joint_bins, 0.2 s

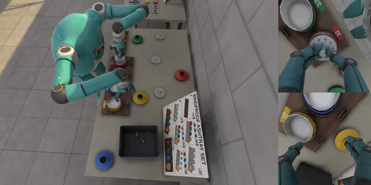R joints 116 89 -86 113 104 -84 -7, 465 -298 112, 0 1 -100, 58 82 0, 106, tips 0 -62 145, 12 61 147, -12 61 147. L joints 108 45 -60 133 -80 92 -92, 295 16 111, -6 -11 -99, -91 42 0, 5, tips 0 10 145, 12 -13 146, -12 -13 147. Torso joints 400. Base. Camera 701 -698 992, -16 45 -88, 95 31 -1

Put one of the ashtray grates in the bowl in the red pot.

128 127 128 128 127 128 128 215 128 128 128 128 128 128 128 128 128 128 128 128 128 128 128 128 0 128 128 128 128 128 128 128 128 128 128 128 128 128
